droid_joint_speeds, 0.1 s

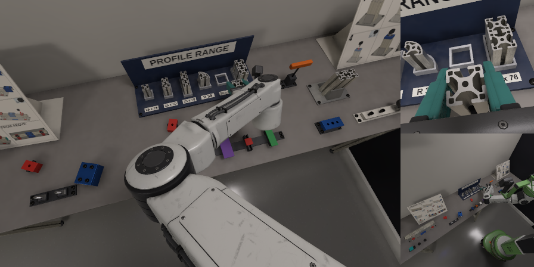R joints -57 61 111 99 3 -62 93, 902 46 96, 82 18 -54, 21 -98 0, 42. Torso joints 579. Base. Camera 498 193 654, 36 -1 -93, -4 -100 0

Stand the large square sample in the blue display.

[-0.04, 0.04, 0.01, -0.10, -0.03, 0.15, 0.00, 0.73, 0.000, 0.000, 0.000, 0.00]
